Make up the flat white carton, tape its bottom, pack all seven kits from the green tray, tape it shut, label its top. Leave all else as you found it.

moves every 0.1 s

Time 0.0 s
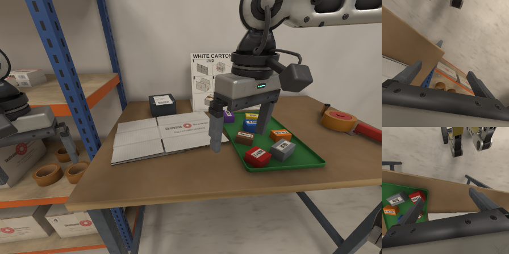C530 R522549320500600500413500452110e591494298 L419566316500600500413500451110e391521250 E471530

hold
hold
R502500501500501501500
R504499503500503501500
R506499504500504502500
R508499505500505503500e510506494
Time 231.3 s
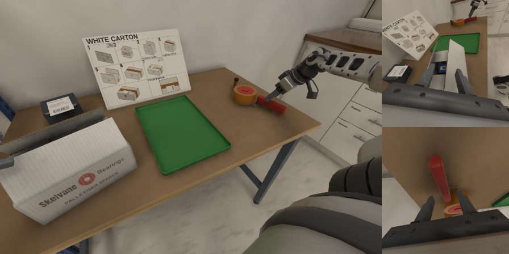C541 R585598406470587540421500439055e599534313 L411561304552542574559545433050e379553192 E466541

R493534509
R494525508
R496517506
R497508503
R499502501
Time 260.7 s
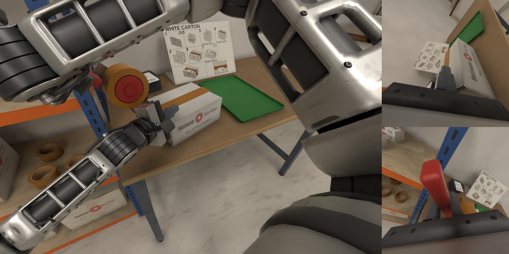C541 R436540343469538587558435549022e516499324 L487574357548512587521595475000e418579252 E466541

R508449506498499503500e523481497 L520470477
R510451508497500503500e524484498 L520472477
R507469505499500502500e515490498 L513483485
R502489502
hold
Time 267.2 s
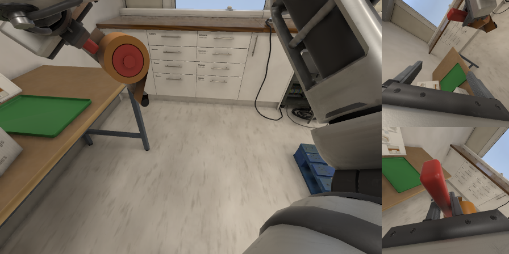C541 R439522346467540586561439551022e523492324 L399511299504525597535590475108e377539189 E466541

B492500460
R499499499 B494500468
L499500499 B495500477
B497500485
R500498499 L499500498 B500500493
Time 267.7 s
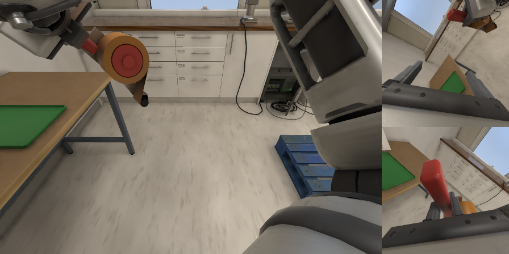C541 R439522346467540586561439551022e524492323 L399511299504525597535590475108e377539190 E466541

B508500491
L499500500 B522500479
B538499463
R500502504500499499500 L500502504 B549498452
L500501503 B555497446
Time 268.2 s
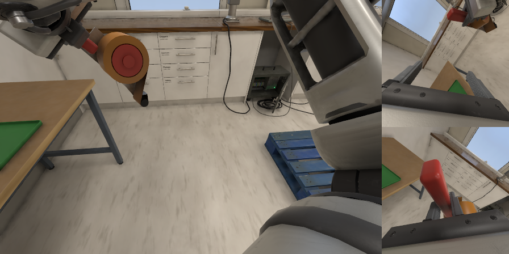C541 R439522346467540585560439552022e524492321 L399511299504525597536590475108e379539185 E466541

B556497445
B552497449
B542498458
B528499471
B513500486
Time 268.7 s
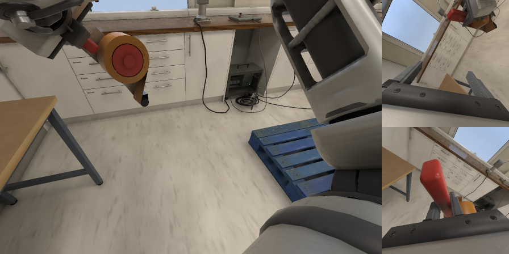C541 R439522346466540585560440552022e525492322 L399511299504526597536590475108e377539189 E466541

R500497496
L500499497
hold
hold
hold
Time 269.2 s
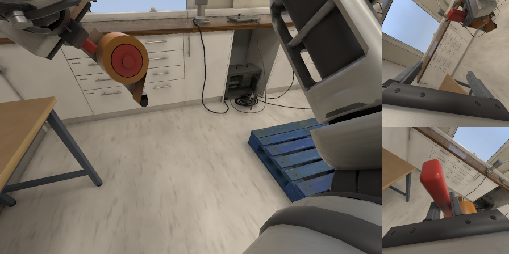C541 R438522346467540585560439552022e524492323 L399511299504525597535590475108e377539190 E466541

hold
hold
B502500503
B506500511
B511500520
B517500529
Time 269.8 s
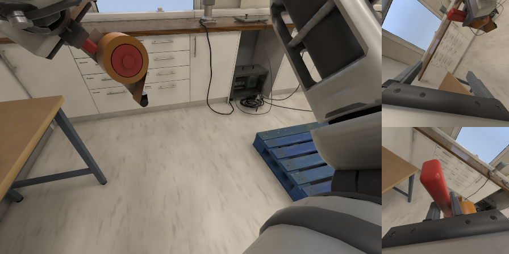C541 R438522346466540585560439552022e524492323 L399511299504525597535590475108e377539190 E466541

R499499499 L499500499 B522501537
B527501545
R498499499 B531502552
B535502559
B538502565
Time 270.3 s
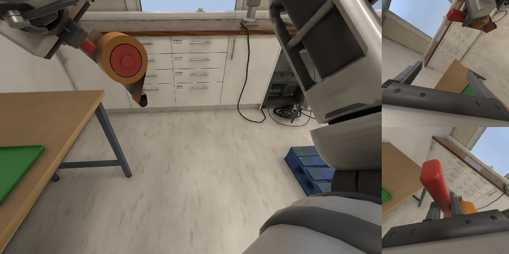C541 R438522346466540585560440552022e524492323 L399511299504525597535590475108e377539190 E466541

B541502570
L499500499 B544503574
B546504578
B547504580
B547504581
